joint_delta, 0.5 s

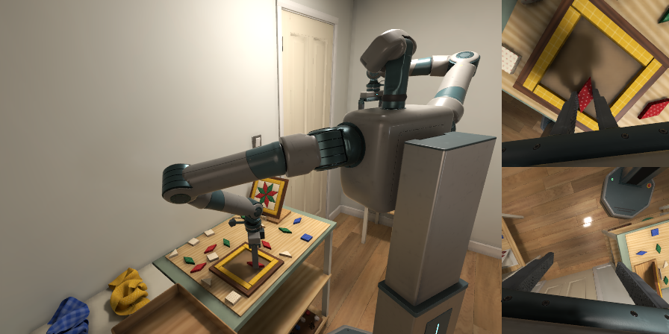R joints -26 122 39 110 120 -88 37, 489 -409 532, 0 0 -100, 0 100 0, 128. L joints 70 70 -123 130 46 -58 -35, 323 374 45, 0 0 -100, 94 -35 0, 30. Torso joints 841. Base. Camera -470 687 763, 88 -36 -32, -39 -92 -6

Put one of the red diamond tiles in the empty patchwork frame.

L495497500490502509492515 B500500500
